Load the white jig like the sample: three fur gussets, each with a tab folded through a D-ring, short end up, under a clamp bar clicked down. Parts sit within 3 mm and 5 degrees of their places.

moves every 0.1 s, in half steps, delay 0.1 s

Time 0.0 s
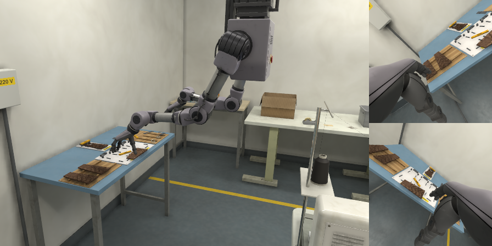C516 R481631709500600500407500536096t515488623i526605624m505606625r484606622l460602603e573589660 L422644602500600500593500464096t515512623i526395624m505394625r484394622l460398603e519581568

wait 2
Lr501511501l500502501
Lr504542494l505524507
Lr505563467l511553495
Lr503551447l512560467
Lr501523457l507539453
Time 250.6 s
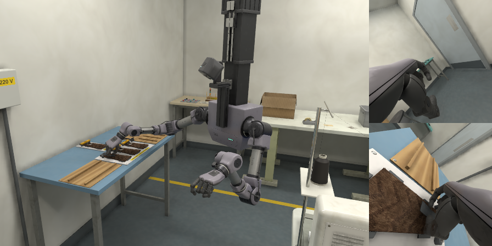C516 R375692698469594512440491420011t514528609i522560611m505546562r488543556l472540550e475657748 L516662516463588471569547555023t515480608i523428609m505456574r489460566l473463560e587694577

R500500509500490500500
R499500507500490500500
R500500504499490498500
R500500504498494496500
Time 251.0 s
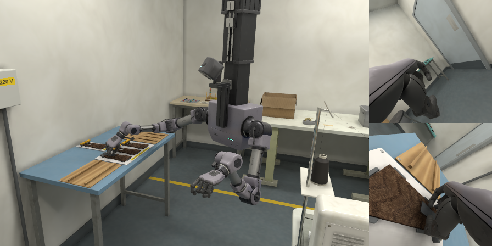C516 R375692700468594510448491415010t514528609i522560611m505546562r488543556l472540550e475654750 L516662516463588471569547555023t515480608i523428609m505456574r489460566l473463560e587694577

R497500504498498492500
R496500502494500485500
R494498501491502478500t504515494i499486492
R495496503491500473500t504517492i499484490
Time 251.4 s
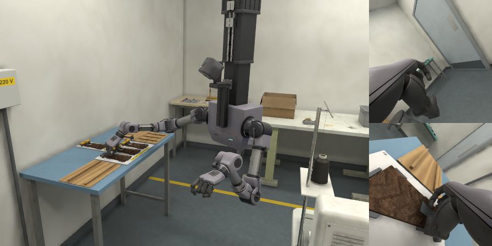C516 R375692701474596506450492414010t514528609i522560611m505546562r488543556l472540550e473653748 L516662516463588470569547555023t515480608i523428609m505456574r489460566l473463560e587694577

R495498503491500473500t504519491i499482488
R494498501490500472500t504522489i498480486
R495498503490500472500t504524488i498479485
R494498501491500475500i498478484
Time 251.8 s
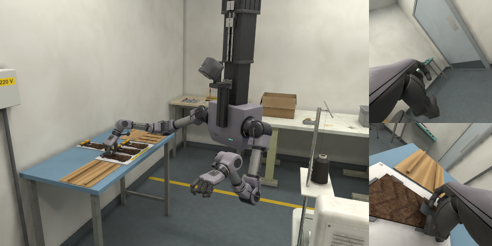C516 R375692701495600498448496415010t514528609i522560611m505546562r488543556l472540550e467655738 L516662516463588470569547555023t515480608i523428609m505456574r489460566l473463560e587694577

R496498500493500479500t505525487
R496500502496500484500
R498500501496500488500t505523489i499480486
Rt504518491i499483489r500500499
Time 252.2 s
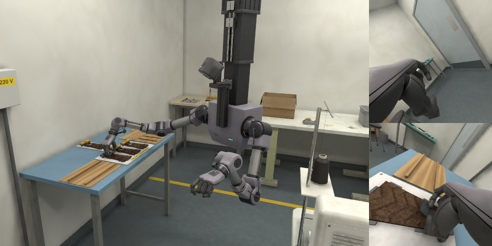C516 R375692701511599492448499415010t514528609i522560611m505546562r488543556l472540550e460652727 L516662516463588470569547555023t515480608i523428609m505456574r489460566l473463560e587694577

Rt504515493i499486491
Rt503512494i499488493
hold
Rt502510496i499491495
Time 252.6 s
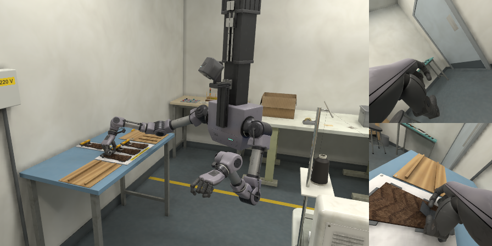C516 R375692701513599492448500415010t514528609i522560611m505546562r488543555l472540550e459651725 L516662516463588471569547555023t515480608i523428609m505456574r489460566l473463560e587694577

Rt501503499i500497498
Rt500499500i500501500
hold
Rt500498500i500501500
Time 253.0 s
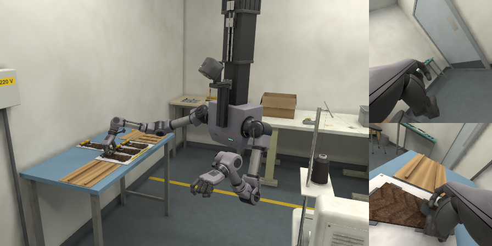C516 R375692701513599492448500415011t514527609i522561611m505546562r488543555l472540550e459651725 L516662516463588471569547555023t515480608i523428609m505456574r489460566l473463560e587694577

Rt500498500i500504500m500499503r500499503l500499502
Rt501495499i501507499m500498507r500499505l500499504
Rt501493500i501509499m500498507r500499505l500499504
Rt501494500i501508500m500499507r500499505l500499505
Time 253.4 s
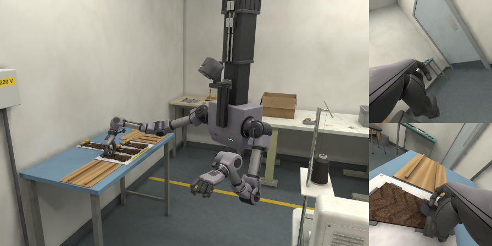C516 R375692701513599492448500415015t515525609i522565610m505544565r488542558l472539552e459651725 L516662516463588471569547555023t515480608i523428609m505456574r489460566l473463560e587694577

Rt500497500i500505500m500500505r500499505l500499505
Rt500500499m500500504r500499505
Rt500501500r500499503l500499503
R500498500r500499502
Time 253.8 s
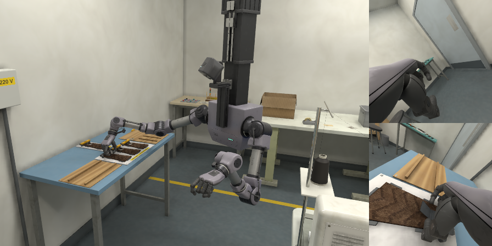C516 R375692701513599492448500415023t515519608i523572610m505543573r489541564l473538558e459651725 L516662516463588471569547555023t515480608i523428609m505456574r489460566l473463560e587694577

R500492500
R500482500
R497470499
R496460497501500502500
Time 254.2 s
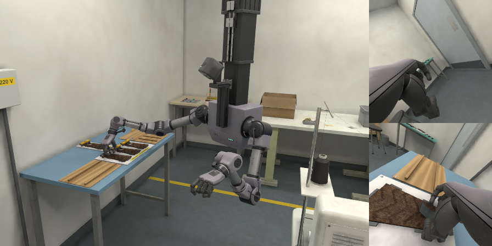C516 R375690701513599492448500415023t515520609i523572610m505543574r489540566l473537560e459650726 L516662516463588471569547555023t515480608i523428609m505456574r489460566l473463560e587694577

R484464490505500509500
R471472484508500519500
R464482478508502523500
R463488477508502523500
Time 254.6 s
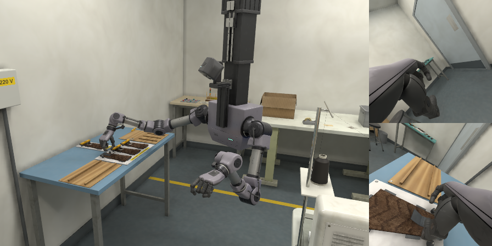C516 R371682699506600495448499415023t515520609i523572610m505543574r489540566l473537560e457649724 L516662516463588471569547555023t515480608i523428609m505456574r489460566l473463560e587694577

R465490480509500522500
R471492484508500519500
R480494488505500513500
R486498491505500509500
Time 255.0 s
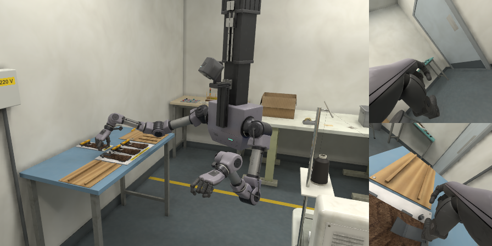C516 R363680695490600500448495415023t515520609i523572610m505543574r489540566l473537560e456650719 L516662516463588470569547555023t515480608i523428609m505456574r489460566l473463560e587694577

R494500497503500505500
R497500499
hold
hold
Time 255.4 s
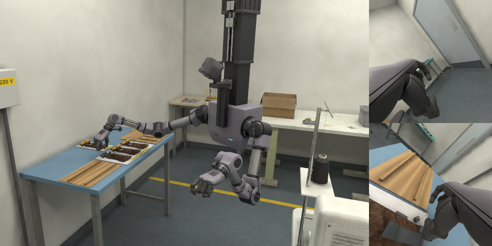C516 R361680694486599503448495415023t515520609i523572610m505543574r489540566l473537560e456651718 L516662516463588471569547555023t515480608i523428609m505456574r489460566l473463560e587694577

R504502507500506500500t500498500i500502500
R505502513500514500500t500496500i500504500
R508500519499522498500t500497500i500503500
R509500522499528498500
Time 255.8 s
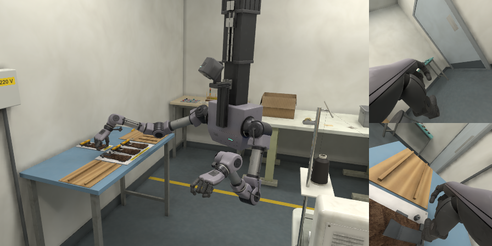C516 R361680695486599503444495417025t515519609i523574610m505543574r489540566l473537560e458652720 L516662516463588471569547555023t515480608i523428609m505456574r489460566l473463560e587694577

R510502528499534498500
R511502530497536499500
R510502533497538499500
R510502533499536498500
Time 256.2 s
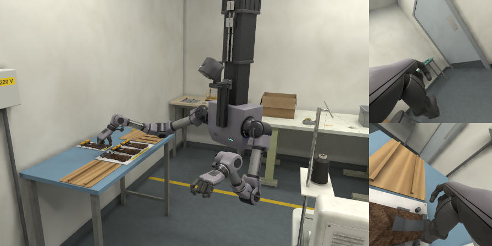C516 R364680701488599505425495434027t515517609i524576610m505543574r489540566l473537560e463655729 L516662516463588471569547555023t515480608i523428609m505456574r489460566l473463560e587694577

R512502532499536498500
R512502532500538500500
R513502534499538498500
R512502536499538498500
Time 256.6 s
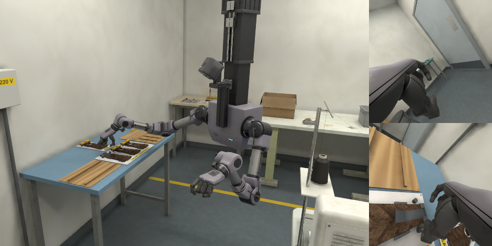C516 R366680707491599507411495454027t515517609i524576610m505543574r489540566l473537560e467656737 L516662516463588471569547555023t515480608i523428609m505456574r489460566l473463560e587694577

R512502536497538499500
R512502536497538499500
R512502536499536498500
R512502536500536500500
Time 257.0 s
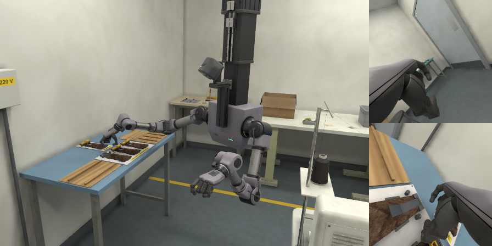C516 R369681716494600508401495485027t515517609i524576610m505543574r489540566l473537560e471654744 L516662516463588471569547555023t515480608i523428609m505456574r489460566l473463560e587694577

R514502536498538501500
R514500540497538499500
R514500540499536498500
R514502540499538498500
